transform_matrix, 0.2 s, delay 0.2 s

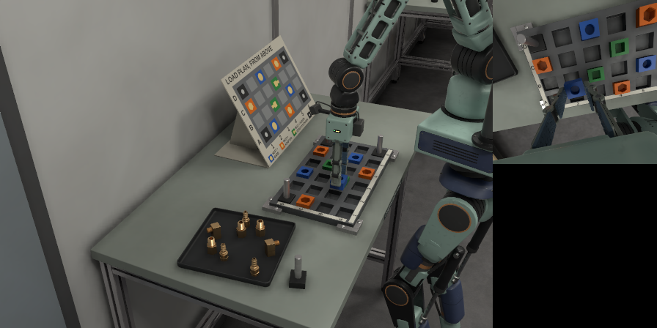R 218 336 89, 1 -1 -100, 31 -95 1, 41. Base. Camera -430 1372 871, 59 -62 -53, -74 -67 -4
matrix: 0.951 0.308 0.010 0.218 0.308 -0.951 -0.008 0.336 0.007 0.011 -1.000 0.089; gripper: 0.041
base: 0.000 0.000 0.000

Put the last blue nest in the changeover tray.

matrix: 0.962 0.274 -0.002 0.175 0.274 -0.962 -0.012 0.329 -0.006 0.011 -1.000 0.063; gripper: 0.030
